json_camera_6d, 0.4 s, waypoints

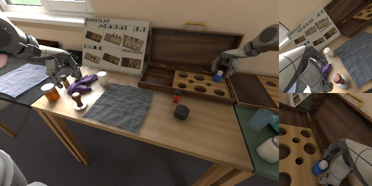R 423 -108 657, -1 74 67, -44 -60 66, 52, tips 13 16 134, 26 84 135, 7 85 136, -11 43 71. L -269 -51 472, 0 75 66, -29 63 -72, 56, tips 13 -15 134, 25 -87 135, 7 -87 135, -11 -44 71. Base. Head 17 41. Camera 431, 0 -75 -66
{"right": {"position": [0.423, -0.108, 0.657], "rotation": [-0.898, 0.288, -0.332, -0.440, -0.604, 0.665], "gripper": 0.052, "thumb": [0.013, 0.016, 0.134], "index": [0.026, 0.084, 0.135], "middle": [0.007, 0.085, 0.136], "ring": [-0.011, 0.043, 0.071]}, "left": {"position": [-0.269, -0.051, 0.472], "rotation": [0.956, 0.195, -0.220, -0.294, 0.633, -0.716], "gripper": 0.056, "thumb": [0.013, -0.015, 0.134], "index": [0.025, -0.087, 0.135], "middle": [0.007, -0.087, 0.135], "ring": [-0.011, -0.044, 0.071]}, "base": [0.000, 0.000, 0.000], "head": [0.299, 0.722]}

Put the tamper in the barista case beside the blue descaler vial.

{"right": {"position": [0.428, -0.136, 0.612], "rotation": [-0.898, 0.288, -0.333, -0.440, -0.604, 0.665], "gripper": 0.052, "thumb": [0.013, 0.017, 0.134], "index": [0.026, 0.084, 0.135], "middle": [0.007, 0.085, 0.136], "ring": [-0.011, 0.043, 0.071]}, "left": {"position": [-0.269, -0.051, 0.473], "rotation": [0.956, 0.196, -0.219, -0.294, 0.634, -0.715], "gripper": 0.056, "thumb": [0.013, -0.015, 0.134], "index": [0.025, -0.087, 0.135], "middle": [0.007, -0.087, 0.135], "ring": [-0.011, -0.044, 0.071]}, "base": [0.000, 0.000, -0.001], "head": [0.298, 0.722]}
